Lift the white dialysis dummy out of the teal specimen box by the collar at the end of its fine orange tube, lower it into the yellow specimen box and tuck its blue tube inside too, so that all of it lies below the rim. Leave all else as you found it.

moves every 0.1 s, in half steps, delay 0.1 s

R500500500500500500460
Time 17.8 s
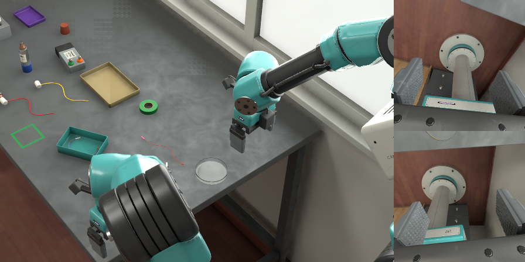C544 R539778531500600500569500573094 L465784460500600500569499572094

R491504502500494500460
R477508508501486501460
R457514515501476501460
R440518520503466503460
R423526525503456503460
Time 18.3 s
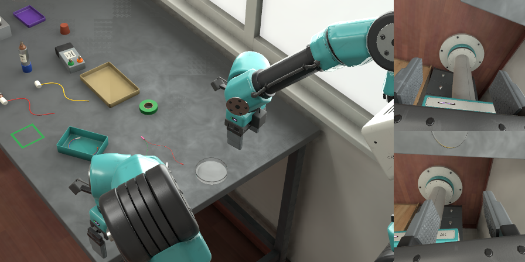C544 R532781534500600500558500581057 L465784460500600500569499572094

R412528529504448504460
R405532530504444504465
R400534533504440504500
R400534533504440504500
R402532533507442505500
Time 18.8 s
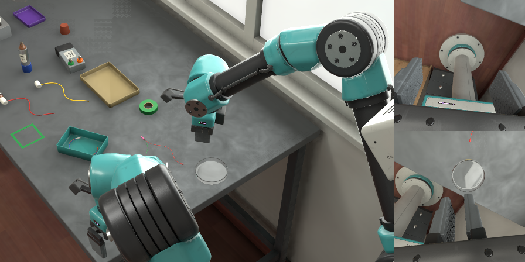C544 R504790543495600502504499600008 L465784460500600500569499572094

R402530533507442505500
R402530533507442505500
R401532531508444503500
R400534533508442503500
R400534533508442503500
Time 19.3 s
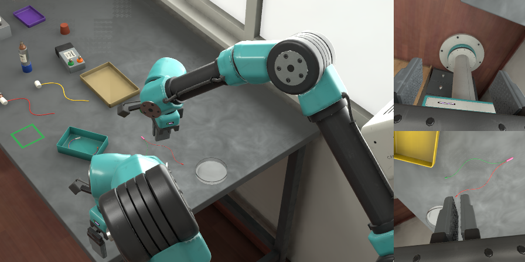C544 R479798550491599504456493590008 L465784460500600500569499572094

R402532533508446503500
R402530533508450503500
R402530533510452505500
R412528529510456505500
R421526526508462503500
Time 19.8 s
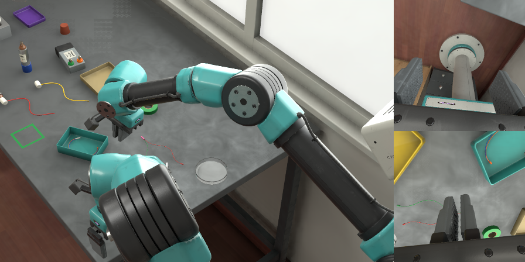C544 R453807559486599505419486557008 L465784460500600500569499572094

R434522523507468502500
R445518520507474502500
R461512514504480502500
R473510509501486501500
R483506505501492501500
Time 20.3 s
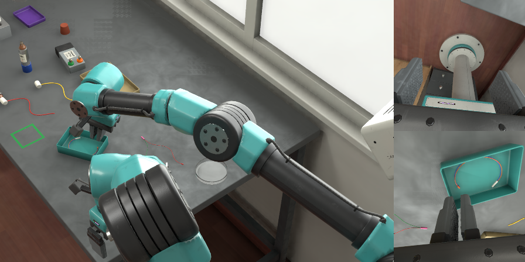C544 R437812564483598505407482533008 L465784460500600500569499572094

hold
hold
R500502500
R497518497500502500500
R495534494
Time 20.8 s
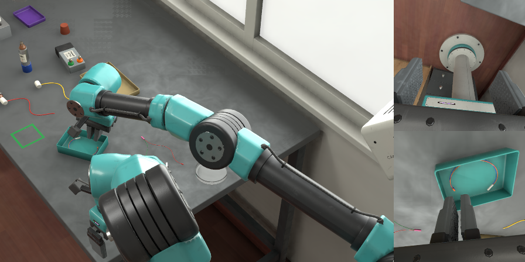C544 R436814564483598506407482532008 L465784460500600500569499572094

R496540496500502500500
R499536499
R500530500
R500524500
R503512500
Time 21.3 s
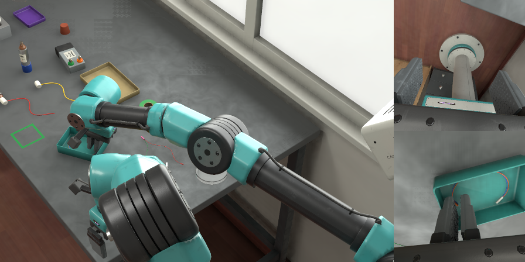C544 R436822564483598506407482533008 L465784460500600500569499572094

R504504499
R506498497
R506500497500500497500
R509500498499500496500
R510500496499500496500
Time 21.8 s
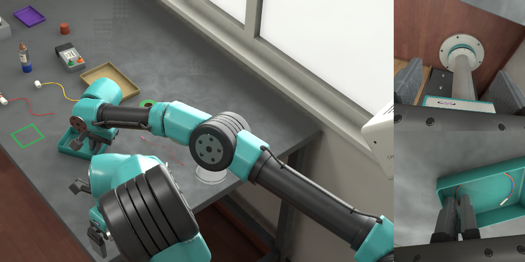C544 R437823563484599506407483532008 L465784460500600500569499572094

R514500495499500496500
R516500494497500494500
R519502494496500493500
R520500492498500491500
R520500492498500491500
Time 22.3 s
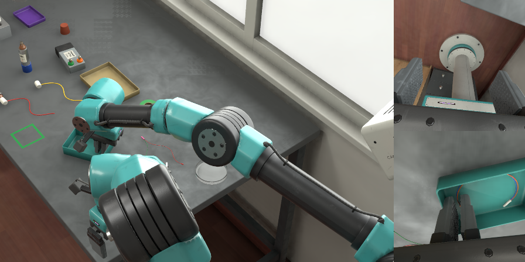C544 R442824562489599504406489533008 L465784460500600500569499572094

R519500494498500491500
R517502495497500494500
R514500495497500494500
R512500495
R509500495499500496500
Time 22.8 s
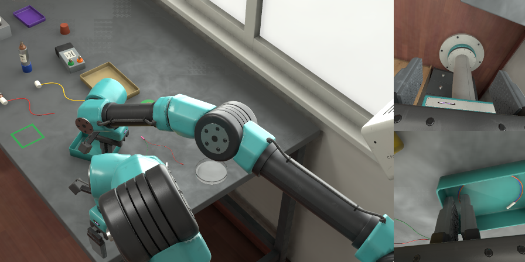C544 R446824560496600502406495533008 L465784460500600500569499572094

R509498498
hold
R499498501499500496500
R497494503496500493500
R496488504496500493500
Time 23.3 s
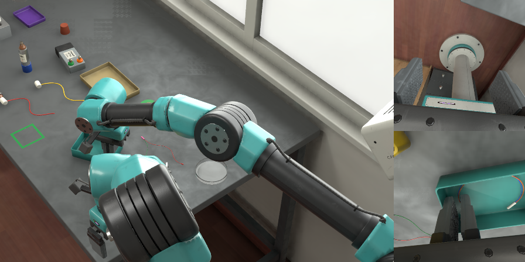C544 R447823560499600500406499533008 L465784460500600500569499572094

R497482506498500491500
R498482504499500493500
R503486503499500496500
R503494503
R501500501
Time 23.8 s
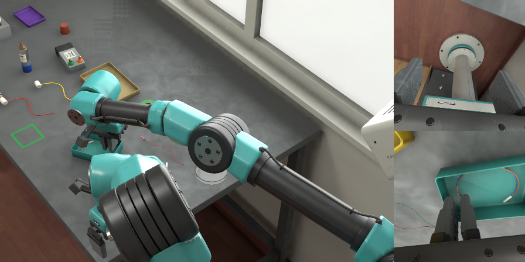C544 R447819561505600498406505533008 L465784460500600500569499572094

hold
hold
R501512507
R501524513
R501528510
R501522504
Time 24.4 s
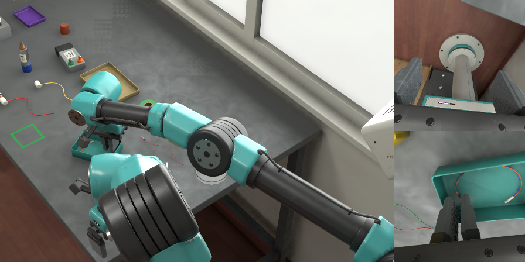C544 R447822562505600498406505533008 L465784460500600500569499572094

R501518501
R500514500
R500508500
hold
hold
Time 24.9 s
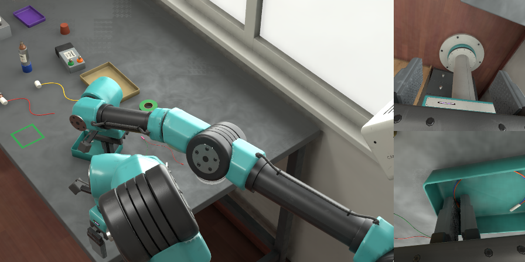C544 R447826563505600498406505533008 L465784460500600500569499572094

hold
hold
hold
hold
hold
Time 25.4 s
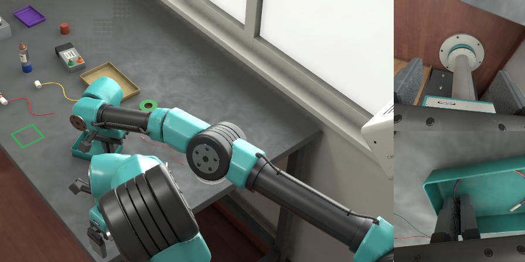C544 R447826563505600498406505533008 L465784460500600500569499572094

hold
hold
hold
hold
hold
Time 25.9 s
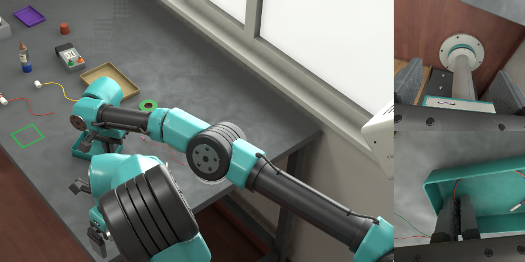C544 R447826563505600498406505533008 L465784460500600500569499572094

hold
hold
hold
R500500500500500500497
hold
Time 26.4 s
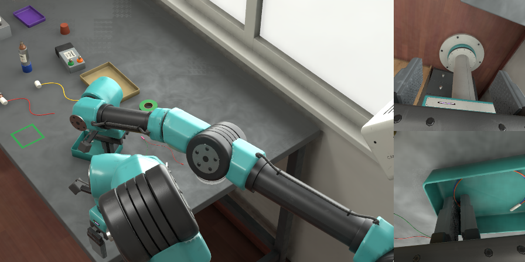C544 R447826563505600498406505533008 L465784460500600500569499572094

hold
hold
hold
R500492500500500500497
R500480500501500501500
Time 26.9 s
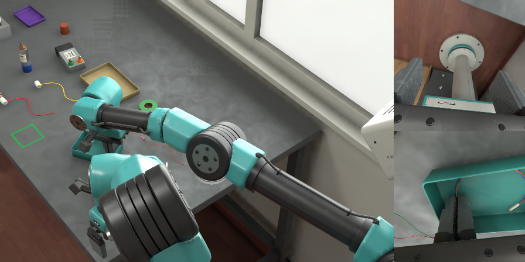C544 R447826563505600498406505533002 L465784460500600500569499572094

R499468501
R497462500501500504507
R497466500
R499466501
R499484499501500501500
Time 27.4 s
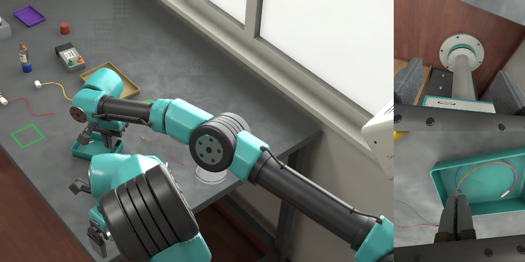C544 R447818563502600499406502533002 L465784460500600500569499572094

R500492500
hold
hold
hold
hold
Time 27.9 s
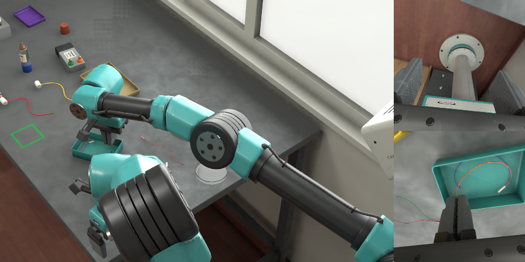C544 R447816563502600500406502533002 L465784460500600500569499572094

R499486499499512501500
R496472498500526503500
R494456497501542504500
R493446495503554506500
R493436495503558506500
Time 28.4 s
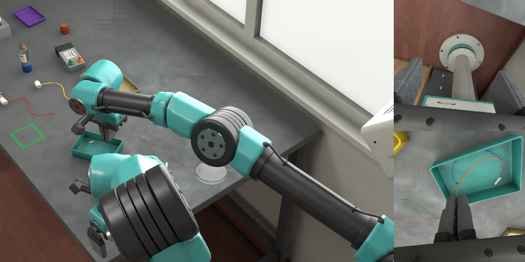C544 R446808563499600500417499555002 L465784460500600500569499572094

R493436495500560506500
R494434497501562507500
R496434496501564507500
R499430496498564507500
R502432496497562506500
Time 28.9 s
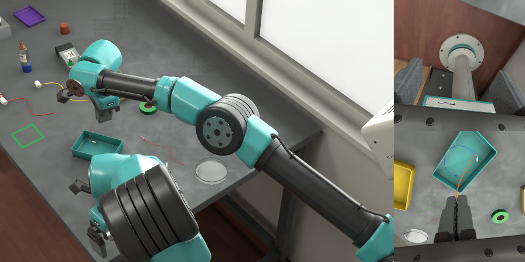C544 R444792562495600504457494590002 L465784460500600500569499572094

R502430493497562506500
R503430492498564507500
R506434492497564506500
R506436489496562504500
R508438485493562501500
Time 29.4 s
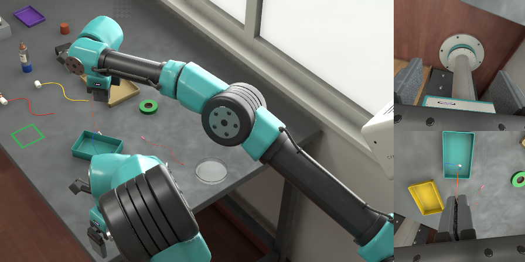C544 R445771560492599506522496598002 L465784460500600500569499572094

R512436481490564498500
R515442475489562497500
R517442471489562497500
R521446467487562495500
R523458463485562495500
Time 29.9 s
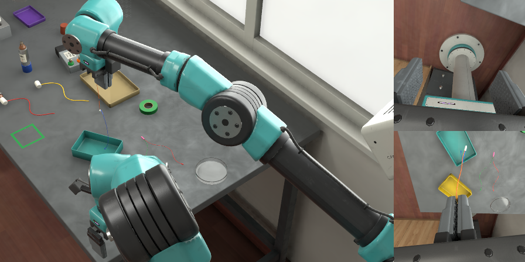C544 R449756554495600502569502572002 L465784460500600500569499572094

R526470460483562496500
R527482459480560496500
R532488452476558495500
R536490445472558493500
R538492446473554495500
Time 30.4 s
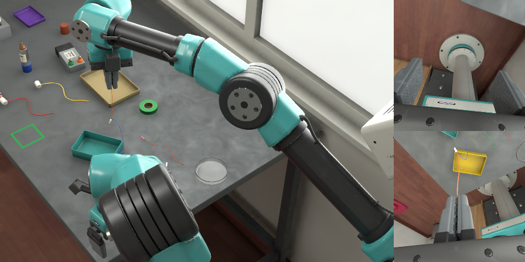C544 R457748541497599485599506516002 L465784460500600500569499572094

R537494449476548495500
R533496456480540496500
R526498463485532498500
R519498474490522498500
R512498484493514498500
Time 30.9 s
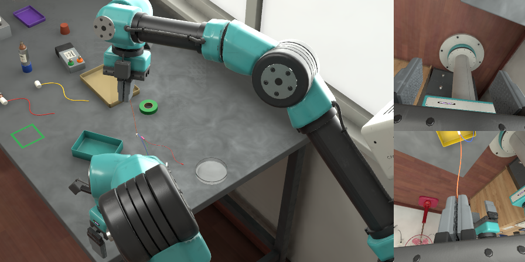C544 R466747529491595469597501477002 L465784460501600500569499572094

R506500492496508498500
hold
hold
hold
hold
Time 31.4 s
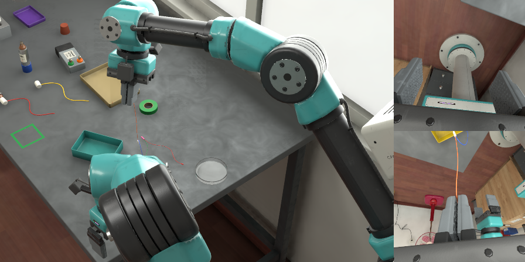C544 R467747527491594467596500472002 L465784460500600500569499572094

hold
hold
hold
hold
hold
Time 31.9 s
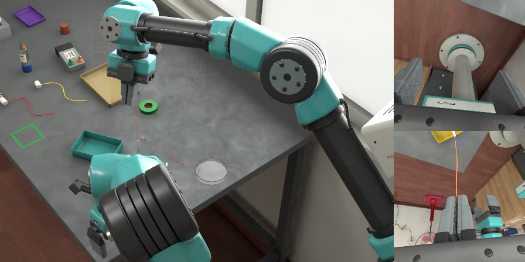C544 R467747527491594467596500472002 L465784460500600500569499572094

hold
hold
hold
hold
hold
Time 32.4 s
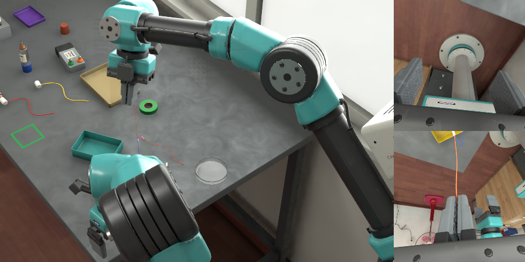C544 R467747527491594467596500472002 L465784460500600500569499572094

hold
hold
hold
hold
hold
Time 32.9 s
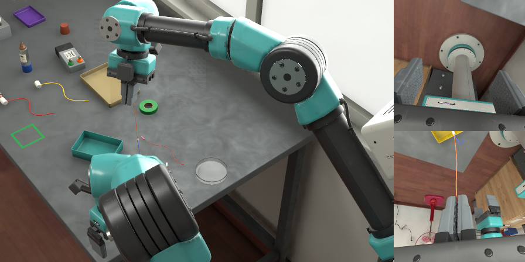C544 R467747527491594467596500472002 L465784460500600500569499572094

hold
hold
hold
hold
hold
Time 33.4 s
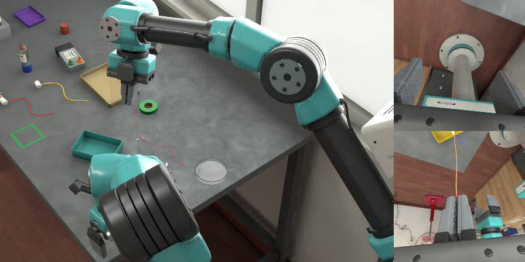C544 R467747527491594467596500472002 L465784460500600500569499572094

R497514508500502500500
R496530517
R497554514503496500500
R498568504507488499500
R500574489510472499500
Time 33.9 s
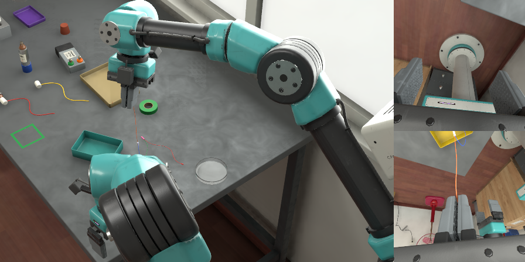C544 R466756530491595468596500474002 L465784460500600500569499572094

R501568477511454500500
R501564475510448499500
R501560477510446499500
R500552492510444502500
R496546504507442502500
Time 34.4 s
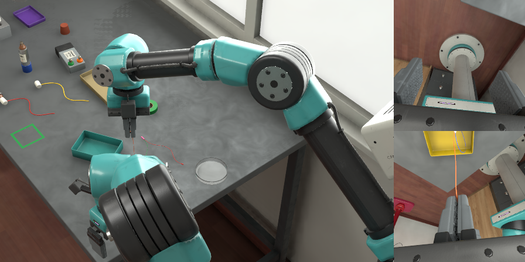C544 R466772525503597475599500513002 L465784460500600500569499572094

R494544511507442502500
R491544511507442502500
R493544510506442503500
R494542508506442503500
R497540506505442506500
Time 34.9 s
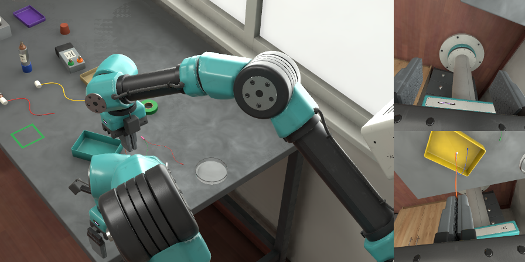C544 R465786527512598486574500568002 L465784460500600500569499572094

R499538501505442506500
R500538500504442504500
R499540499504442504500
R501540499503444506500
R504542496501442507500
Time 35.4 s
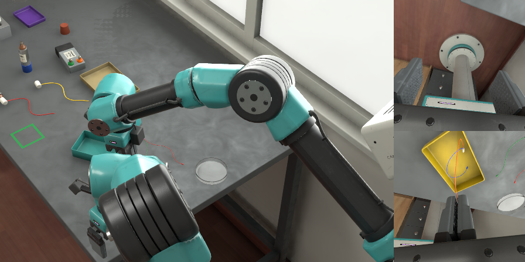C544 R464796528512599496532500595002 L465784460500600500569499572094

R509542495500440508500
R512540492500442508500
R512542492500442508500
R509544495498442507500
R508544500498444507500
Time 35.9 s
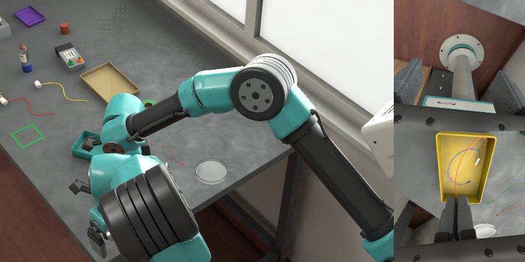C544 R467807526505600501476500597002 L465784460500600500569499572094

R510544505498446507500
R508540506498454504500
R505538506500462503500
R504536507499468501500
R505532509500474500500
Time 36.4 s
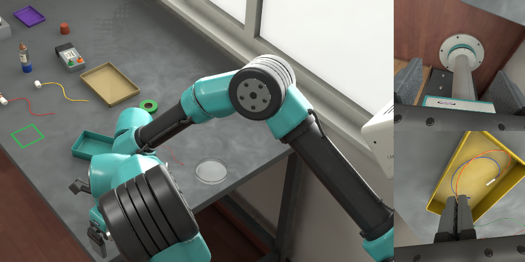C544 R469819527500600500435500576002 L465784460500600500569499572094

R504528507500480500500
R501520504500486500500
R498510504500492500500
hold
hold
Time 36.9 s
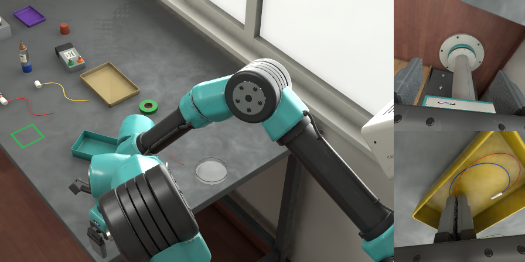C544 R469825528500600500423500563002 L465784460500600500569499572094

hold
hold
hold
hold
hold
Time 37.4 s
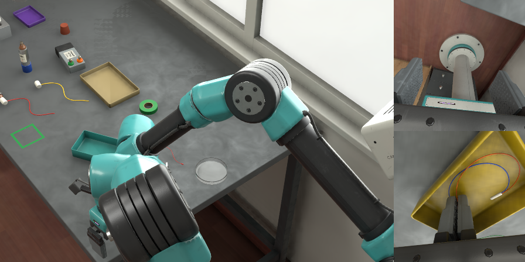C544 R469825528500600500423500563002 L465784460500600500569499572094

hold
hold
hold
hold
hold
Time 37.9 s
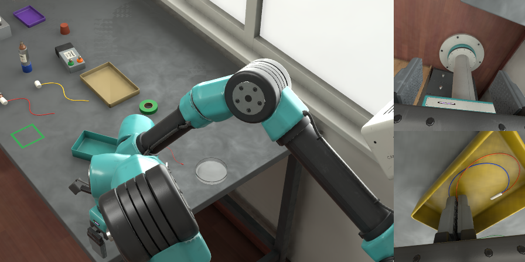C544 R469825528500600500423500563002 L465784460500600500569499572094

hold
hold
R500500500500500500510
R500500500500500500508
hold
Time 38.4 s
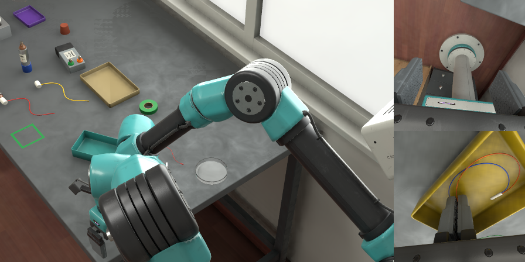C544 R469825528500600500423500563007 L465784460500600500569499572094

hold
R500498500
R500486500
R500470500
R500450500
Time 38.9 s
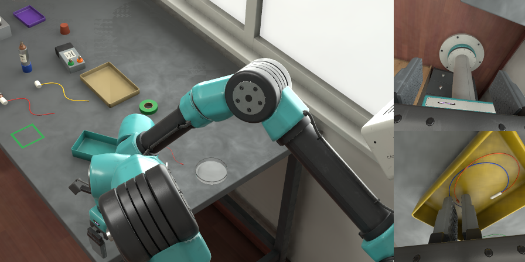C544 R469823528500600500423500563010 L465784460500600500569499572094

R498440504
R483440523
R468444545500498500500
R461460555
R461476558500498500500
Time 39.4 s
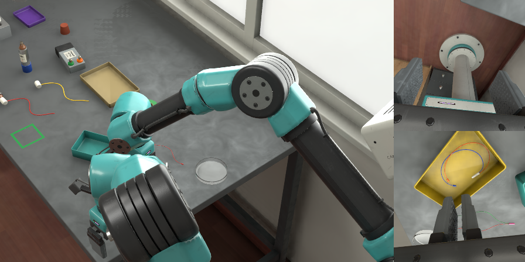C544 R466809534500600500422500563010 L465784460500600500569499572094

R465488554500496500500
R473494544
R476496536
R482498528
R489500515
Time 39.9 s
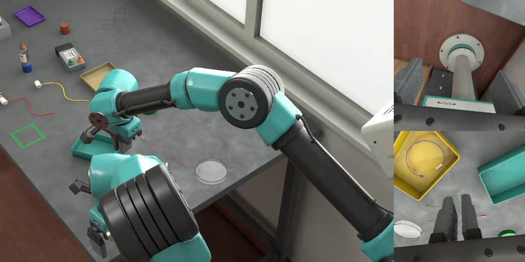C544 R457805547500600500421500561010 L465784460500600500569499572094

hold
hold
hold
R504510510501490501500
R505522520501480501500
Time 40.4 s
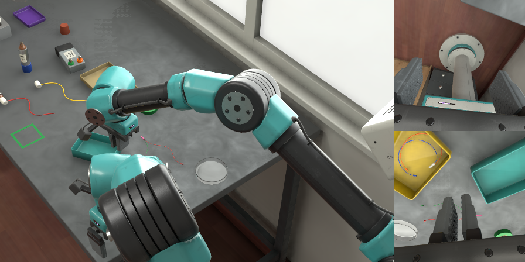C544 R456805549500600500421500561010 L465784460500600500569499572094

R506532524503474503500
R505538526503470503500
R502544520503468503500
R498546513501472501500
R497542508501484501500
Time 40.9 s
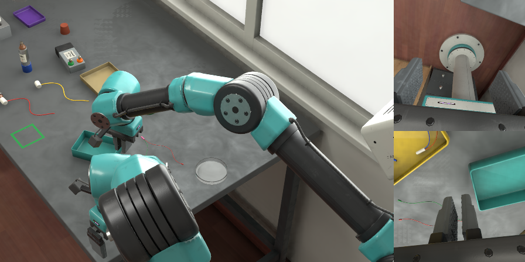C544 R457815555497600501407497537010 L465784460500600500569499572094

R496542504
R493530501
R491518502
R487510504
R483504505
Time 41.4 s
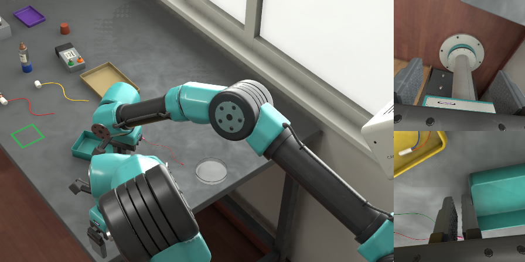C544 R455823556497600502406497533010 L465784460500600500569499572094

R476500509500500503500
R470500511501500504500
R467500511501500504500
R468500510
R474500510501500501500
